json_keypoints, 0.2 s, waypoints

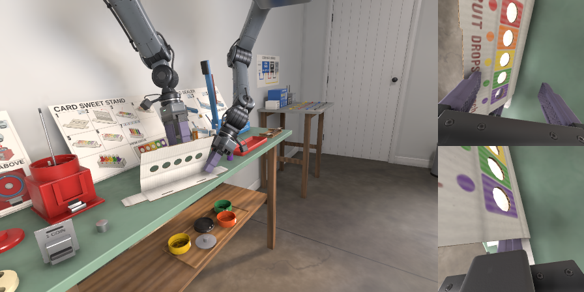R 242 95 871, 41 51 -76, 78 -63 0, 0. L 317 145 980, -17 13 -98, 78 -58 -22, 94. Base. Camera -29 788 1176, 30 -91 -29, -95 -29 -6
{"right": {"points": [193.3, 33.6, 961.3, 234.4, 101.4, 870.7, 250.0, 88.9, 870.6]}, "left": {"points": [337.9, 129.6, 1096.9, 361.6, 112.0, 967.5, 272.8, 178.4, 992.0]}, "base": [0.0, 0.0, 0.000]}

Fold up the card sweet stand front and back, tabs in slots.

{"right": {"points": [193.4, 32.5, 952.5, 233.8, 99.1, 860.7, 249.7, 86.4, 860.7]}, "left": {"points": [305.3, 152.1, 1087.5, 342.1, 125.3, 962.7, 251.2, 193.2, 973.3]}, "base": [0.1, 0.0, 0.000]}
